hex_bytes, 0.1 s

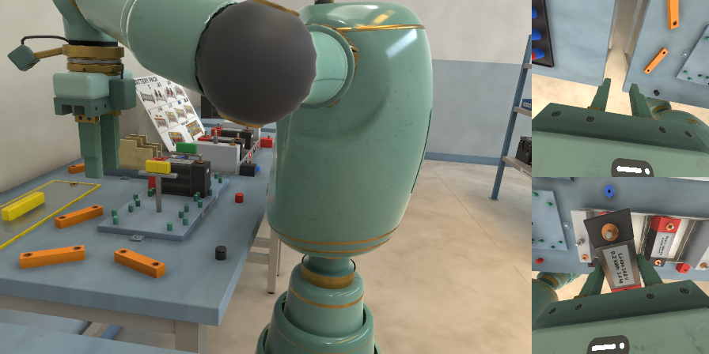R -131 161 1389, 0 100 -1, -15 1 99, 56. L -209 162 531, 0 100 1, 14 -1 99, 34. Base. Camera 397, 2 30 95, 100 -5 0

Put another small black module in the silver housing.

7DE88F8CB81480E8DD9A2800800800800800800B13800800800
